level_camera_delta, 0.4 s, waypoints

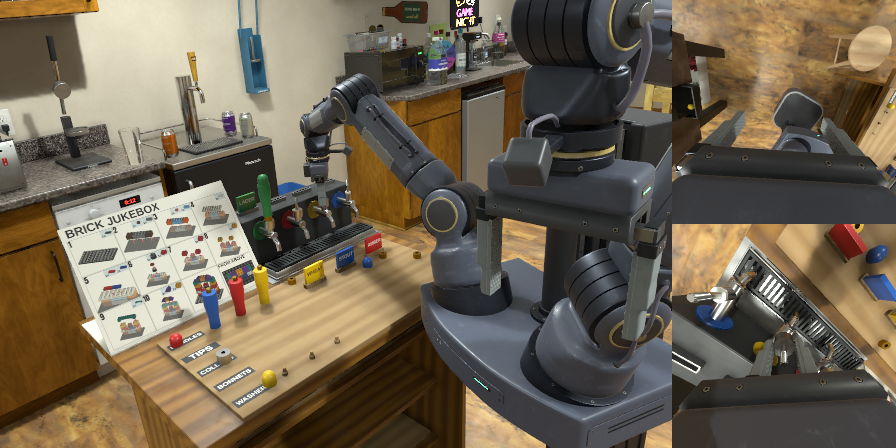R -84 529 1492, 0 100 0, -1 0 -100, 30. L 166 245 397, 0 100 0, -73 0 69, 110. Base. Camera 674, -3 38 93, 100 8 0

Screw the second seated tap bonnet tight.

R500500499500497500515 L500500500500500500500 B500500500
